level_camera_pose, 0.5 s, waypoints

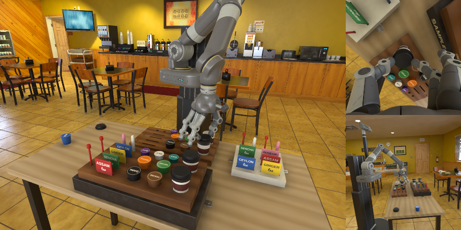R 134 363 739, 0 100 0, -86 0 -51, 42, tips 0 -35 176, 30 95 176, 0 31 178, -30 95 176. Base. Camera 478, 0 36 93, 100 -1 0
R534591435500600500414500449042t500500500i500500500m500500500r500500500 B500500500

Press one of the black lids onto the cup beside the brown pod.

R534593435500600500414500449027t500507499m500488497
